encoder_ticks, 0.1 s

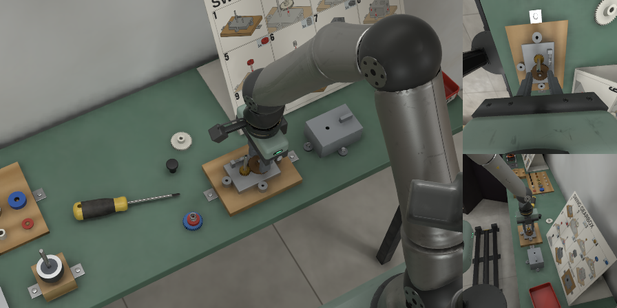R joints -2 27 9 124 -8 30 107, 449 73 59, 0 0 -100, 100 1 0, 31. Torso joints 505. Camera -165 480 1331, 44 -25 -86, -47 -88 1
2024,2359,2154,3453,1952,2388,3269,31,505

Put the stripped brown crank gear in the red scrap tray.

2020,2370,2149,3455,1949,2373,3272,31,505
